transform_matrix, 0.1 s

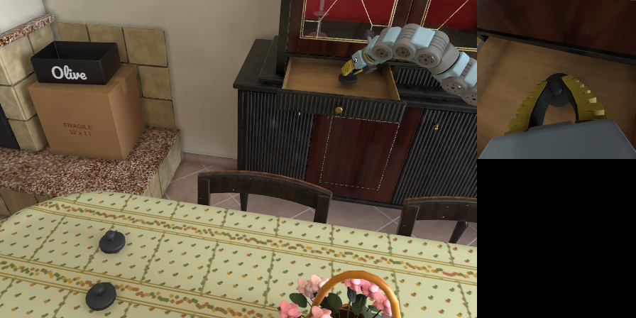R 595 -511 253, 22 -67 -71, -95 -31 0, 19. Base. Camera 1065 753 810, -3 -79 -61, -100 4 1
matrix: 0.218 -0.951 0.221 0.595 -0.673 -0.310 -0.671 -0.511 0.707 -0.002 -0.707 0.253; gripper: 0.019
base: 0.000 0.000 0.000

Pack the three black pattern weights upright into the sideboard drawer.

matrix: 0.219 -0.950 0.220 0.593 -0.674 -0.311 -0.670 -0.509 0.705 -0.002 -0.709 0.239; gripper: 0.005
